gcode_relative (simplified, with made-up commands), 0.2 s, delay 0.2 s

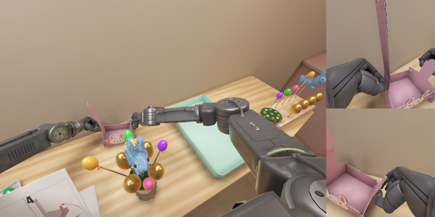R 610 -46 73, 5 44 -90, 99 -11 0, 0, tips 15 31 90, 16 48 92, 5 37 63, -8 34 56, -18 33 50. L 627 106 106, -7 -57 -82, -99 11 0, 0, tips 13 -31 105, 13 -48 106, 5 -37 62, -9 -34 55, -18 -33 50. Base. Head -21 46. Camera 130 -28 669, 65 -25 -72, -36 -93 0

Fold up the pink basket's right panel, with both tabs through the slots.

T1 G91 G1 X0.2 Y2.8 Z-2.3 A1.1 B-0.3 C0.0 S0.5
T2 G91 G1 X0.0 Y0.0 Z0.0 A0.0 B0.0 C0.0 S0.6
